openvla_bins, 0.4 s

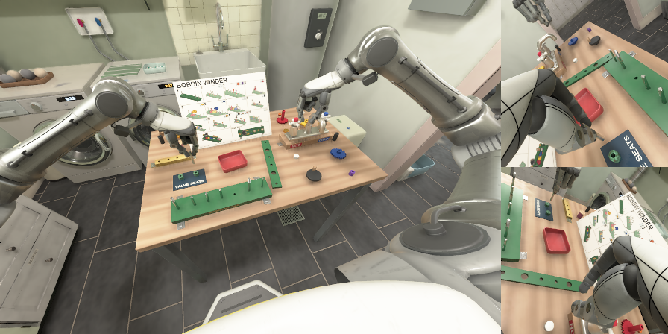R 191 -161 559, 0 67 74, -95 -22 20, 5, tips 16 36 134, 17 66 136, 7 47 80, -11 43 71. L -202 -47 555, 3 66 75, -97 22 -15, 0, tips 17 -42 134, 17 -61 135, 7 -49 68, -11 -46 61. Base. Head -18 48. Camera 513, 0 -67 -74

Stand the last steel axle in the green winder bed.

128 128 128 128 128 128 12 128 128 128 128 128 128 128 128 128 128 128 128 191 156 103 128 155 154 0 128 128 128 128 128 128 128 128 128 128 128 128 128 128 128 128 128
